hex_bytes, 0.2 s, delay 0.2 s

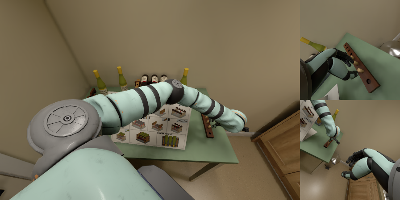R 416 289 2, 0 100 0, 33 0 94, 26, tips 12 20 105, 20 59 105, 6 59 105. L 350 564 339, -1 100 1, -12 1 -99, 24, tips 13 -21 104, 20 -58 105, 5 -58 106. Base. Head 42 46. Camera 640, -1 73 68, 100 2 0

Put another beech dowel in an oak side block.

800800800800800800AC48008008008008008008008008008048057FE800800800B31800800800800800800800800800800800800800800
